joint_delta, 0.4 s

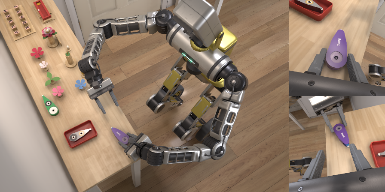R joints 76 43 -61 91 -70 70 -38, 506 -79 111, 10 76 -64, 99 -14 0, 54. L joints 53 26 -36 82 -90 78 -48, 536 55 28, 10 -80 -59, -99 -12 0, 44. Torso joints 242. Base. Camera 756 411 1272, -31 -33 -89, -75 67 1

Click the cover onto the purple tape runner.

R500498500495501501498500 L491498493491492494488490 B500500500
